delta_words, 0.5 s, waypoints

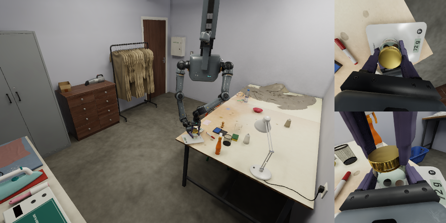R 316 1063 1489, 45 21 -87, -89 0 -46, 74. L 311 1006 1497, 0 100 0, -100 0 4, 60. Base. Camera 1125, 0 46 89, 100 -1 0

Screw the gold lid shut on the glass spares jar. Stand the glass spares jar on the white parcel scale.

R right 0 ccw 1 open 17 L right 0 cw 1 open 25 B500500500
